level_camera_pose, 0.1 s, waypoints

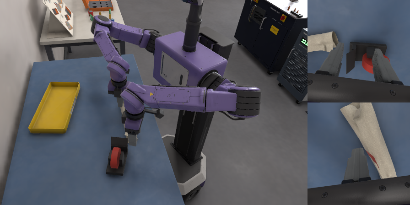R -119 754 794, 0 100 1, 100 0 -8, 0. L -37 706 562, -1 100 0, -19 0 -98, 56. Base. Camera 844, 4 68 73, 100 -5 0
R470688449500600501600500492000 L491676391499600500481500402056 B500500500

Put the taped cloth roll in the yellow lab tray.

R478690440500600500598500520000 L497678375500600500526500403056
